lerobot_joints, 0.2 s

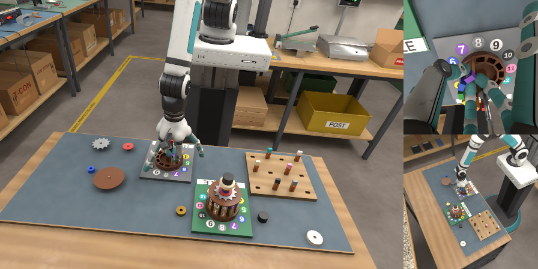R joints 13 39 117 0 23 138, 499 -103 86, 0 0 -100, -87 -49 0, 13, tips 0 -15 146, 99 -32 141, 8 11 147, -8 11 146, -89 -29 145. Torso joints 819. Base. Camera 1102 -19 639, -80 0 -60, -6 99 8
{"j1.pos": 13.3, "j2.pos": 39.5, "j3.pos": 117.3, "j4.pos": 0.0, "j5.pos": 23.2, "j6.pos": 137.6, "grip.pos": 8, "thumb_x.pos": 0.0, "thumb_y.pos": -15.2, "thumb_z.pos": 146.5, "index_x.pos": 98.7, "index_y.pos": -32.0, "index_z.pos": 140.8, "middle_x.pos": 8.3, "middle_y.pos": 10.7, "middle_z.pos": 146.8, "ring_x.pos": -8.3, "ring_y.pos": 11.4, "ring_z.pos": 146.4, "little_x.pos": -89.1, "little_y.pos": -29.3, "little_z.pos": 145.0, "t1.pos": 819.3, "forward.pos": 0.0, "left.pos": 0.0, "turn_left.pos": 0.0}

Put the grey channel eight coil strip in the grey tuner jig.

{"j1.pos": 13.3, "j2.pos": 38.9, "j3.pos": 117.5, "j4.pos": 0.0, "j5.pos": 23.5, "j6.pos": 137.6, "grip.pos": 15, "thumb_x.pos": 0.0, "thumb_y.pos": -20.6, "thumb_z.pos": 146.5, "index_x.pos": 106.9, "index_y.pos": -34.5, "index_z.pos": 134.7, "middle_x.pos": 11.7, "middle_y.pos": 16.0, "middle_z.pos": 146.9, "ring_x.pos": -11.5, "ring_y.pos": 15.6, "ring_z.pos": 146.5, "little_x.pos": -105.1, "little_y.pos": -34.5, "little_z.pos": 135.3, "t1.pos": 819.4, "forward.pos": 0.0, "left.pos": 0.1, "turn_left.pos": 0.0}
